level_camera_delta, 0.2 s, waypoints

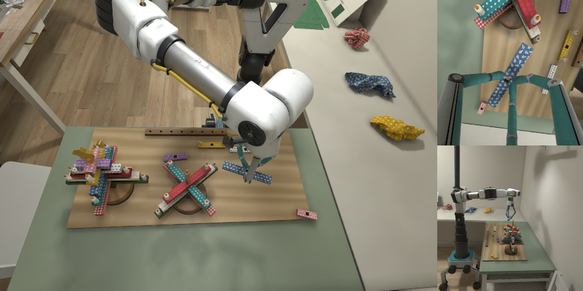R 134 555 256, -1 100 -1, 30 1 95, 12, tips 0 -19 197, 4 8 195, -4 8 196. Base. Camera 740, 8 85 51, 100 -9 0

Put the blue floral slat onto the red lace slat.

R429459491499525501522t500530488i472478482m529477481 B500500500
